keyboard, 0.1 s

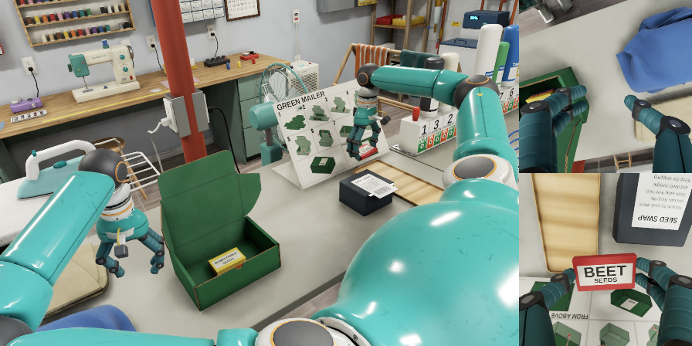R 288 547 1063, -2 100 -1, -78 -2 -63, 77, tips 0 -48 146, 12 47 147, -12 47 147. L -292 501 542, -5 99 9, -97 -3 -23, 50, tips 0 34 146, 12 -33 146, -12 -32 146. Base. Camera 674, -5 49 87, 100 9 0

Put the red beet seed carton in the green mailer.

R> a16 s14 x15
